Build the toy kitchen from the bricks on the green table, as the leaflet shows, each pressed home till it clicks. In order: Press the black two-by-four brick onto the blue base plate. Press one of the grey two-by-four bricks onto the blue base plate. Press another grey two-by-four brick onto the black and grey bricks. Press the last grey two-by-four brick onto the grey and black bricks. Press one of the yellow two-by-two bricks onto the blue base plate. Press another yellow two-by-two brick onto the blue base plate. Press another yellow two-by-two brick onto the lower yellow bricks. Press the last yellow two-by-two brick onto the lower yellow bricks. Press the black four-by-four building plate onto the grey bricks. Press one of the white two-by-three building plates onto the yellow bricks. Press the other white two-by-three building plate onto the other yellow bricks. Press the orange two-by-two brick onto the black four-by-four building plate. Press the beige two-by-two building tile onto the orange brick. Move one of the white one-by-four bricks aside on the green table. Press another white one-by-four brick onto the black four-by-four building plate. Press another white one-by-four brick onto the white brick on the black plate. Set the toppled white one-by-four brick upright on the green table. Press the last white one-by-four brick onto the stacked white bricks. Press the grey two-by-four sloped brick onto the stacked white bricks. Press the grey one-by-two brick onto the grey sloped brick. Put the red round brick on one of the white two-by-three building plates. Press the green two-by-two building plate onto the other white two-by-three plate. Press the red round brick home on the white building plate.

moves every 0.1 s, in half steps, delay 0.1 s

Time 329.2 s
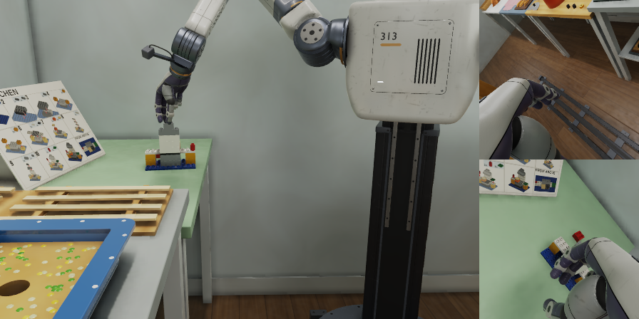C515 R453551547494599488448507585028t515525624i523569626m506567625r490541566l478539560e509444576 L597516367500600500541500591096t515512623i521394624m504394625r487393622l472396602e675514402

Rt500478502i497524502m499481478
Rt500470500i494529499m500480463
Rt501471497i493526496m500488461
Ri496515496m501495476
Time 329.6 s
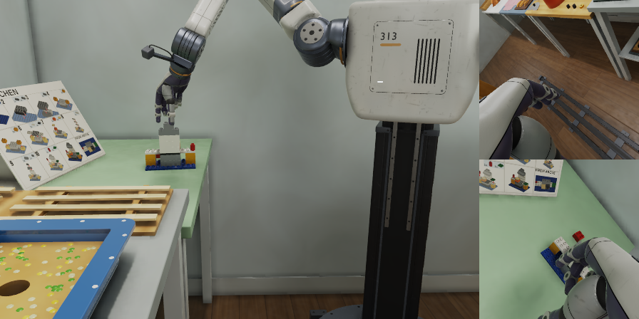C515 R453551547494599488448507585061t515496625i518599626m505545588r490541566l478539560e509444576 L597516367500600500541500591096t515512623i521394624m504394625r487393622l472396602e675514402

Ri497507498m501498490
Rm500499494
Ri499500500
Rm500500497
